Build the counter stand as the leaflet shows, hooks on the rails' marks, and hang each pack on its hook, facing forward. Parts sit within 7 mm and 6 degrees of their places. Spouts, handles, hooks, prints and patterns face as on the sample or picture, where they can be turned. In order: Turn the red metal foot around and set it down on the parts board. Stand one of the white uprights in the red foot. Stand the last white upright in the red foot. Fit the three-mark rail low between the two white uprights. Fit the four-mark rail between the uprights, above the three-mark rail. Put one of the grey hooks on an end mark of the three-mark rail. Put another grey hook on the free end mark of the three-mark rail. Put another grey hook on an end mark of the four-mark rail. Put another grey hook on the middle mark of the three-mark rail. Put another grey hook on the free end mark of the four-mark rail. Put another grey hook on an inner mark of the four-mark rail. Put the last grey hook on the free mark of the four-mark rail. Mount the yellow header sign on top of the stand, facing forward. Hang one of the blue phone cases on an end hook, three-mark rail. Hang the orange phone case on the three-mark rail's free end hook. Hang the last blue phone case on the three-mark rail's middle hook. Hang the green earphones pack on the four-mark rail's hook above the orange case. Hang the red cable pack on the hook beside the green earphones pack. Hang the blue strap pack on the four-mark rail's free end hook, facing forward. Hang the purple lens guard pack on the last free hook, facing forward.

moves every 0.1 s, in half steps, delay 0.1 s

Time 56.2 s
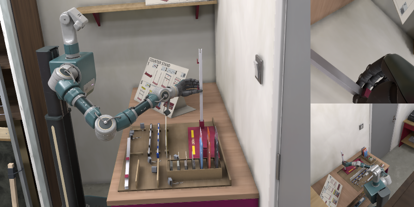C522 R543673713600502495505509599010t515536623i521560625m504560624r487559622l472562609e429684648

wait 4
Rt499518493i499487495m500496499r500499500
Rt499506498i500496499m500499500
Rt500499500i500501500m500501500r500501500l500501500
Rt500499500i500501500m500501500r500501500l500502500
R500500504t500499500i500502500m500502500r500502500l500503500
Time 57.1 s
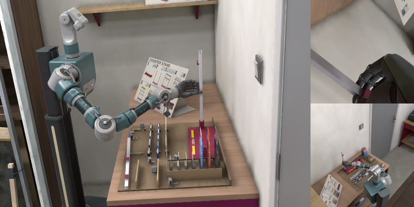C522 R543674713600502495505509599012t516534623i521561625m504561625r487559622l472562609e428685648

Rt499498500i500502500m500503500r500503500l500503500
Rt499493500i500506500m500506500r500507500l500506500
Rt499490500i500508500m500508500r500511499l500509500
Rt500491501
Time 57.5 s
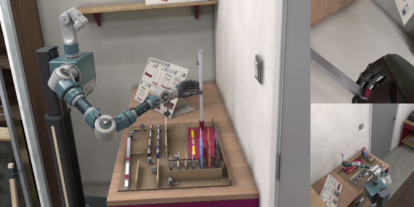C522 R544674713600502495505509599018t515531623i521564625m504564624r487563622l473566609e428685648

Rm500504501
R494498503
R480496502
R460494502500500502500t500502500i500498500m500498500r500498500l500498501
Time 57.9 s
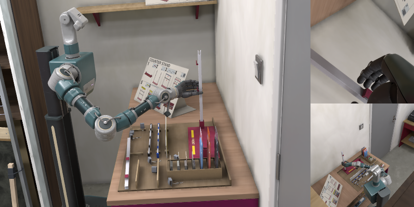C522 R543674713600502495505509599034t515522624i521571625m504571625r487572621l473574609e428685648

R436496499501504506500t500506499m500499500
R421498490503510510500t500502500m500499500
R425506478504518518500
R440514468505526524500
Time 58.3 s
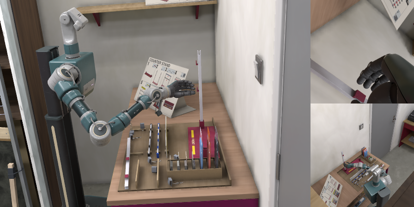C522 R532673712600506492507508599029t515526624i521569625m504570625r487570621l473572610e420692647

R450520463505528528500
R452520461507528527500
R451520459509528527500e477524512
R452520461509528527500
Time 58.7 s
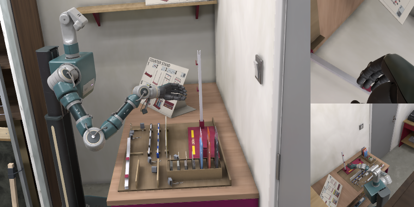C522 R520677703594524475524507597030t515525624i521569625m504570625r487570621l473572610e413699649

R452520463509528525500
R452518463511528525500
R452520463513528525500
R454520461515528525500
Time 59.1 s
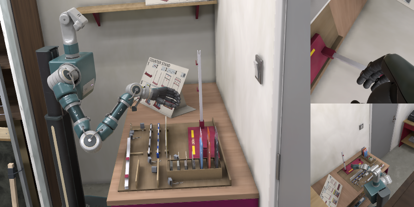C522 R510682694581543460541507591030t515525624i521569625m504570625r487570621l473572610e409702650

R454522461515528525500
R453520459514528523500
R453520459516528520500
R454520461518528520500e480510502
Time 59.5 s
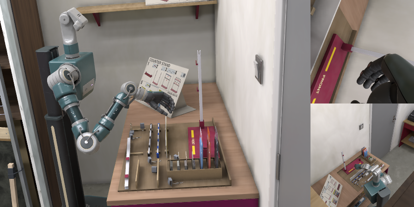C522 R500687684563560451558506581030t515525624i521569625m504570625r487570621l473572610e406704650

R454520461520528520500e478510502
R454520461520526520500e476510501
R453520457520528518500
R453520457522528516500
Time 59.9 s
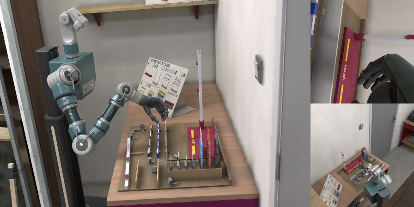C522 R489692675544575450572505569030t515525624i521569625m504570625r487570621l473572610e401706650

R451520457522528516500
R451520457522526516500
R453520455524528514500
R453522455525528511500
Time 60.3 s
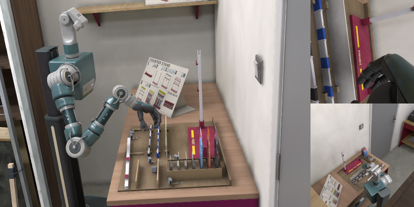C522 R479697666525586456584504555030t515525624i521569625m504570625r487570621l473572610e394708649

R453522455525528509500
R451522455525526509500
R451522455525526507500e455514511
R451522455525528507500e456514517
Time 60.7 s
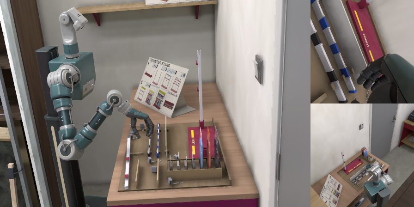C522 R469702656511595470593502538030t515525624i521569625m504570625r487570621l473572610e384710649

R451522455527528505500
R451522455527528505500
R451522455526526503500
R453520459523524504500
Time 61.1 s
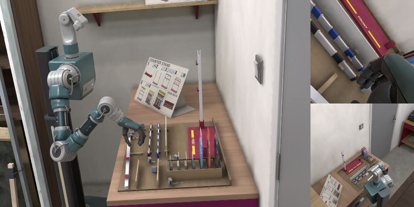C522 R458707647502599488598500519030t515525624i521569625m504570625r487570621l473572610e374713653

R462516468518520502500
R474512479512514503500
R487506491506506501500
hold
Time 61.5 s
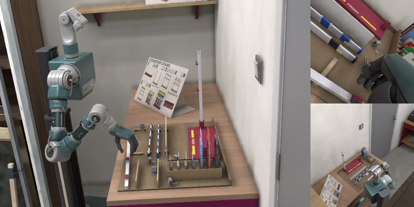C522 R451711640500600502600500504030t515525624i521569625m504570625r487570621l473572610e368714656

hold
hold
hold
R502512502500500498500
R504526502
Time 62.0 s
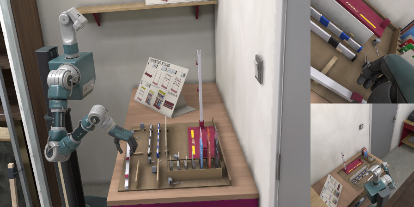C522 R450711639499600502600500504030t515525624i521569625m504570625r487570621l473572610e367714656

R504538504
R504540504500502498500
R502538504e489512525
R500530504e492508521
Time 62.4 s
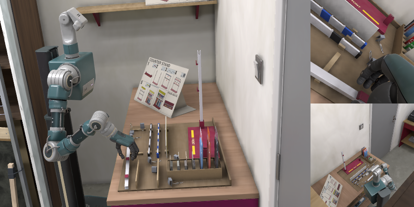C522 R451719640501600503600499503030t515525624i521569625m504570625r487570621l473572610e364715659

R500518502500500500500
hold
hold
R498498502t500502500i500498500m500497500r500498500l500497500
Rt500504500i500496500m500495500r500496500l500495500
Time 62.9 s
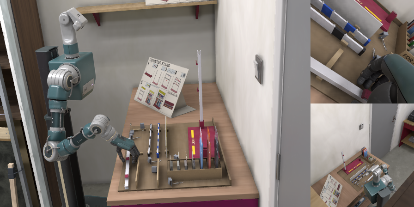C522 R452722640501600503600499503030t515525624i521569625m504570625r487570621l473572610e363717662

Rt500505500i500496500m500495500r500496500
Rt500505500i500496500m500495500r500496500l500494500
Rt500504500i500496500m500495500r500496500l500494500
Rt500504500i500496500m500495500r500496500l500494500
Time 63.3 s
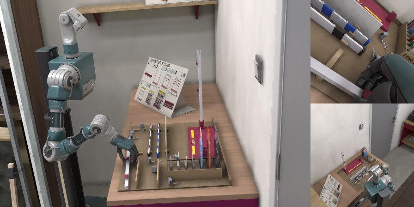C522 R452722640501600503600499503020t515529624i521565625m504564625r487566621l473566610e363717662

Rt500504500i500495500m500495500r500496500l500494500
Rt500499500i500495500m500495500r500496500l500494500
Ri500495500m500499500r500496500l500494500
Rt500503499i500499500m500499499r500494500l500497499
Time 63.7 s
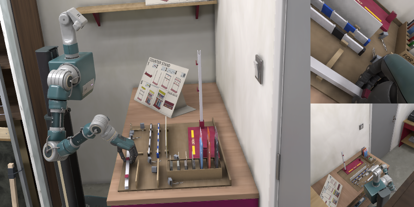C522 R452722640501600503600499503013t515531625i521559625m504559626r487561621l473558610e363717662

Rt501516496i500496498m500497498r500494500
Rt502526491i499491496m500493497
Rt503532486i499487494m500492496r501495498
Rt503530487r501494497
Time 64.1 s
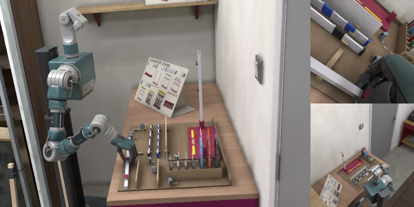C522 R452722640501600503600499503010t515533624i521558625m504558625r487558622l473555609e363717662

Ri500486494m501491496r501493497
Rr501494498
hold
R498496502500500500500
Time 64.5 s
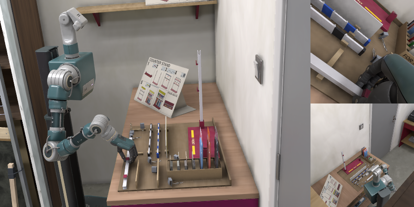C522 R452722640501600503600499503009t516534624i521558625m504558625r487557622l473555609e363717662

R498480504500498500500
R500458504498494500500
R506430501496490498500
R516414502492484497500
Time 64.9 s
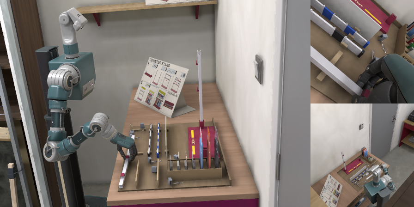C522 R452719640500600503600499505009t517534624i522559625m505557625r488555622l473555609e365716660

R530414503481478496500e556472442
R545424505476474497500
R553432506471474495500
R553434504471474495500t499528488i498484494e550452436
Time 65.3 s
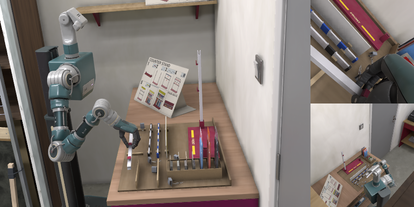C522 R458702640503600492598499520009t517534624i522559625m505557625r488555622l473555609e376710648

R551436505471474493500e539444435
R551438505473474491500e541448447
R553440504473474489500
R553444504473474489500
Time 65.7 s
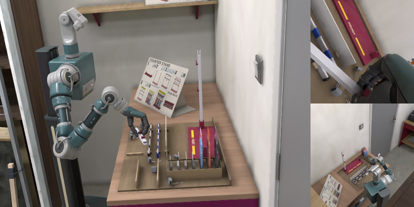C522 R469690639511596473593500538009t517535624i520560625m504557625r488555621l473555609e386700636

R551446503474474487500
R549448503474472485500
R549450503474472485500
R549454503476474482500
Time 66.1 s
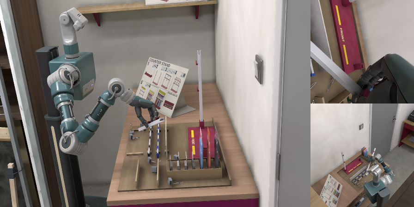C522 R481679639526587459584501555009t517535624i520560625m504557625r488555621l473555609e395692632

R551456503478474482500t498527488
R549460503478474480500
R549462503478474480500e520492502
R548464501478474478500e519494504
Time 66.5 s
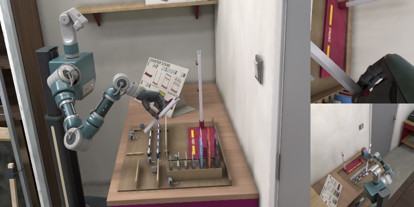C522 R492670639544576452572502569009t517535624i520559625m504557625r488555621l473555609e401688630

R548466501480474478500t497527488i501483493
R548468499482474478500
R548470499481474476500
R548474499483474476500
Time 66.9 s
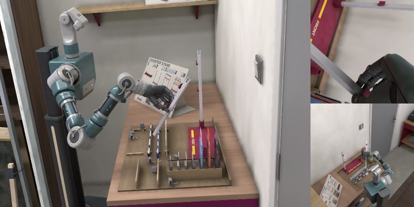C522 R504662638564560452558503581009t517535624i522559625m505557625r488555622l473555609e404687631

R548476499485474473500
R550478499485474473500t496527489i498484494r500495498
R550480499485474473500
R550482497487472473500
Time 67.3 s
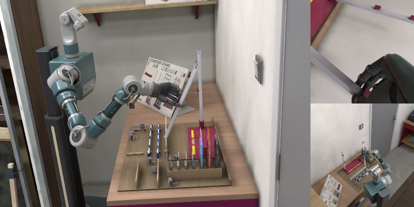C522 R515657638581542460542504591009t517534624i522559625m505557625r488556622l473555609e407686632

R550486497489472471500
R550488497491474471500e535508526
R550490497491474471500t497528488i498486494r501494497e546508535
R550494499491474471500e550502535
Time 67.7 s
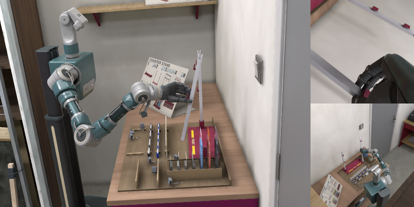C522 R527654637594522475525504597009t516534624i522558625m505557625r487556622l473555609e412687635

R548502499493476473500
R544512497493478477500
R528524499494486483500
R510532501
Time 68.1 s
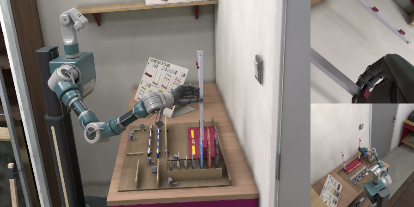C522 R537654637600503492508505600009t516534624i521558625m505557625r487555621l473555609e422686642

R498526504
hold
hold
hold
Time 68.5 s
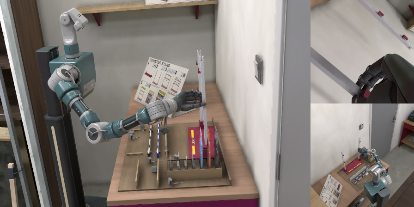C522 R539659637600499494506506600009t516534624i521558625m505557625r487555621l473555609e422688644

R498500502496500502500
R498502502492500503500
R498502502490502505500
R498502502490502505500
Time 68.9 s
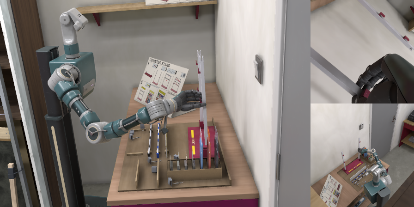C522 R539660637600501494506509599009t516534624i521558625m505557625r487555621l473555609e422687643

R498500502492500503500
hold
hold
R498504504
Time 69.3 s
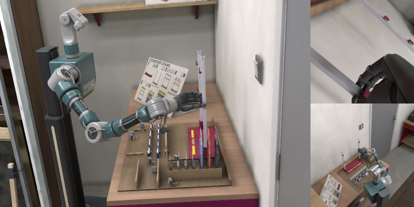C522 R539660636600503494506514599009t516534624i521558625m505557625r487555621l473555609e422686642

R498512504
R498516504t496528488i499485494m500493497r501496498
R498514504
R498514504
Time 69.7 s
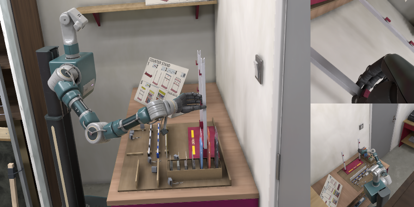C522 R539663637600503494506514599009t516534624i521558625m504557625r487555621l473555609e421687643

R498514502
R498508502
hold
hold
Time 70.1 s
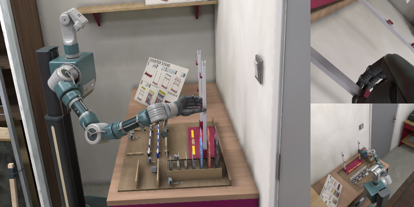C522 R539666637600503494506514599009t516534624i520558625m504557625r488555621l473555609e421689643

hold
R498508502500502500500
R500520500
R500528500
R498524502
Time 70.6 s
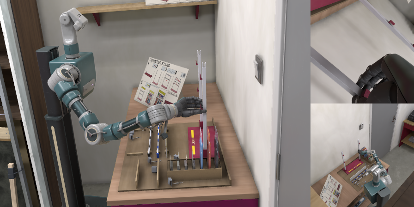C522 R539668637600503493506514599009t516534624i520558625m504557625r488555621l473555609e420689644

R498522504
R498520502
R500512502
hold
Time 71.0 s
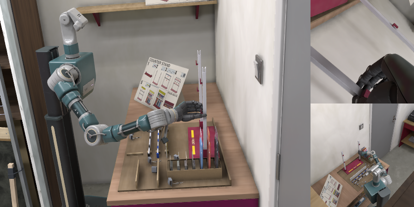C522 R539673636600503493507514599009t516534624i520558625m504557625r488555621l473555609e419691645

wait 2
R498502502t497515495i500492497m500496498r500498499
Rt501500500i500499500m500499500r500499500
Rt500499500i500501500m500501500r500501500l500501500
Rt500499500i500502500m500502500r500502500l500502500
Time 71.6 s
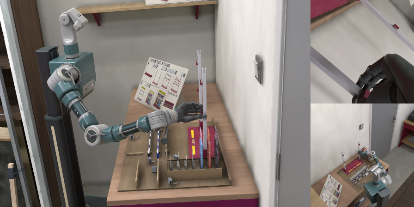C522 R539673636600503493506513599011t515533625i520559625m504557625r487555621l473555609e420691645

Rt500499500i500502500m500503500r500503500l500503500
Rt500498500i500503500m500503500r500503500l500504500
Rt500493500i500509500m500509500r500509500l499512500
Rt500491500i500510500m500511500r500509500l500512501
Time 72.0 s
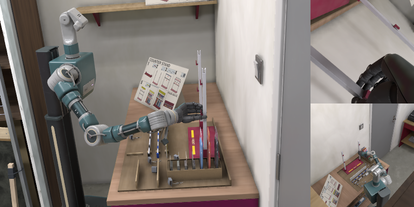C522 R539674636600503493506514599016t515531625i520562625m504560625r487558621l473558609e419691645

Rr500510500l500510501
Ri501503500r500507500l500507500
hold
hold
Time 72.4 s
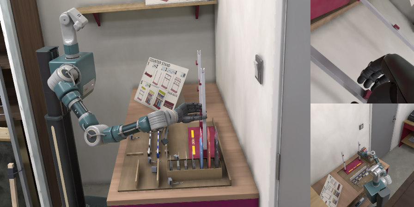C522 R539674636600503493506514599034t515522625i521571625m504571625r487569621l473571610e419691645

R488496505
R472494505
R451496509500504504500t500506500i500495500m500495500r500496500l500495500
R431498515503508508500t500510498i500496499m500498499
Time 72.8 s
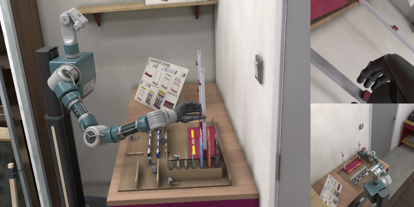C522 R537673637600503493506514599035t515522625i521571625m504571625r487571621l472574609e417693645

R429504528506514515500t500504500i500498500m500498500r500499500l500498500
R443510534508518521500t500505499i500498500m500499500r500499500l500499500
R460516540511522525500t501511497i499494499m500496499
R466520542511524527500t500501500i500499500m500499500
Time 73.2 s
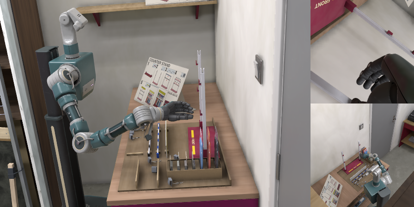C522 R524675641598513484514511598025t515529624i521568625m504568625r487569621l472570609e404699642

R466520542513524527500t499495501m500499500
R466520542513524527500t499492502
R466522542515524527500
R468522542517526524500
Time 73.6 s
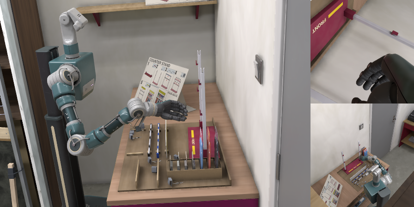C522 R516680648589533470530508595023t515529624i521566625m504566625r487567621l472569609e399701642

R468522540517526524500
R468520538519524524500
R468520538518524522500
R468522538520524522500
